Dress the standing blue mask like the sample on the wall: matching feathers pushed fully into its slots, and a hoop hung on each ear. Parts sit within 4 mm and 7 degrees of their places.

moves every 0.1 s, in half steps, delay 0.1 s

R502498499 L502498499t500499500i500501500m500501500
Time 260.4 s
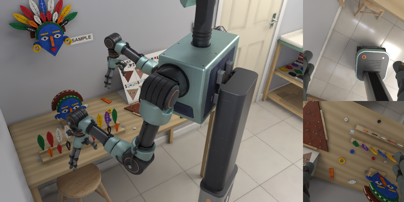C536 R447718592500600500445500416126t500425646i512574647m488574647e512684554 L419754478500600500555500584126t500575645i512426647m488426647e485709435

R506496501501500504500 L507500489498504500500t500491500i500509500m500509500
R511492505503498513500 L513502472496512499500t500488500i500512500m500512500
R518490509507498522500 L520506451494522499500t500489500i500511500m500511500
R524486510509498529500 L529510433493530496500t500492500i500511500m500511500
R528482511510496533500 L531512423491534496500t500493500i500511500m500511500
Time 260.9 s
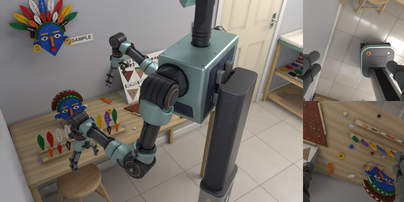C536 R449717594486599504447496416126t500425646i512574647m488574647e519691553 L423755469501600496566502575105t500562646i512440647m488440647e487710427

R530480511510496533500 L531512421491534496500t500494500i500511500m500511500
R533478510510496533500 L531514421489534495500t500494500i500511500m500511500
R537476509512498534500 L531514423489536495500t500494500i500511500m500511500
R540474506512498534500 L532512427489536495500t500493500i500511500m500511500
R543470502513498532500 L532512427489534495500t500492500i500511500m500511500
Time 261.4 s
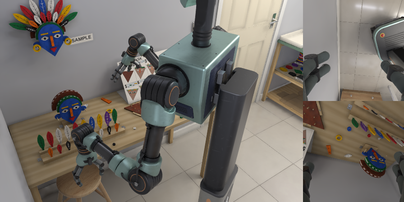C536 R457710597456589513452489413126t500425646i512574647m488574647e539703553 L431759448503599486587505549079t500553646i512456647m488456647e493707408

R546464499515498532500 L531512425489534495500t500491500i500512500m500512500
R548462495514498534500 L531512423489534495500t500491500i500512500m500512500
R550458489515498532500 L530512427489534495500t500491500i500512500m500512500
R548454487515498530500 L529512431491534496500t500491500i500513500m500513500
R540458487514498526500 L524510442491528496500t500489500i500511500m500511500
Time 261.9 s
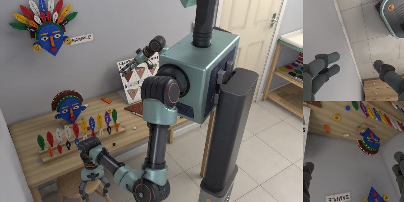C536 R469699595432569524456488411126t500425646i512574647m488574647e567707557 L438763429501597475598504519049t500539646i512473647m488473647e497700391

R530468489511498521500 L519508455493520496500t500488500i500506500m500506500
R516480492505498514500 L512504474496512499500t500487500i500504500m500504500
R507492496 L505502489498506500500t500490499
Lt500491497i500508497m500508497
Lt500495500i500501500m500501500
